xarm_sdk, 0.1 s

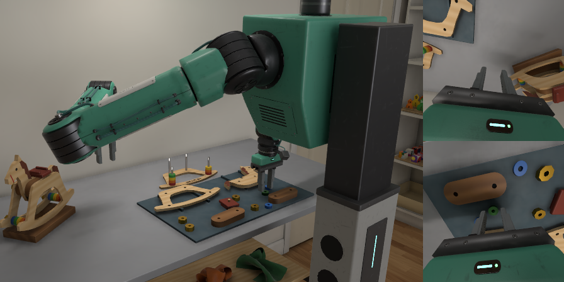R 316 -140 39, 0 1 -100, 0 100 1, 34. L 561 333 176, 0 -1 -100, 0 100 -1, 34. Base. Camera -683 951 673, 73 -61 -31, -64 -77 2
right.set_servo_cartesian([316.1, -140.4, 38.8, 179.7, 0.1, 179.7])
right.set_gripper_position(259)
left.set_servo_cartesian([560.8, 333.4, 176.2, -179.5, -0.1, 179.7])
left.set_gripper_position(265)
base.move(0.0, 0.0, 0.0)

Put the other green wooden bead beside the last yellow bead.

right.set_servo_cartesian([316.8, -141.0, 25.6, 179.6, 0.3, 179.8])
left.set_servo_cartesian([560.6, 333.3, 176.4, -179.5, -0.1, 179.7])
base.move(0.1, 0.2, 0.0)
